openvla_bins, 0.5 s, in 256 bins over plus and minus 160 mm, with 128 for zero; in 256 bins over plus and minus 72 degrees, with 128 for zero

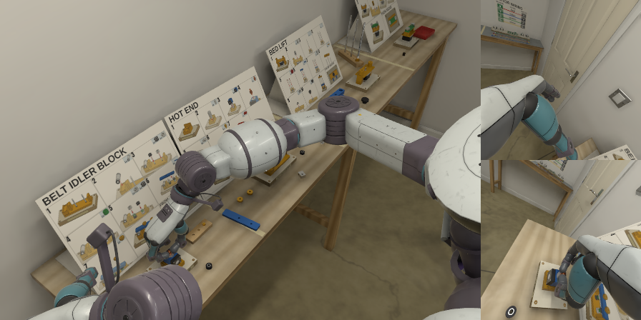R -191 253 1166, 1 76 65, -81 39 -44, 0, tips 24 44 133, 28 71 135, 9 54 82. L -287 221 650, -42 3 91, 74 -56 36, 119, tips 21 14 152, 30 -130 154, 6 -130 154. Base. Camera 1017, 0 -76 -65

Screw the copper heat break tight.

129 127 129 128 182 175 0 128 128 128 128 128 128 128 129 126 128 128 128 128 128 128 255 128 128 128 128 128 128 128 128 128 128 128 128
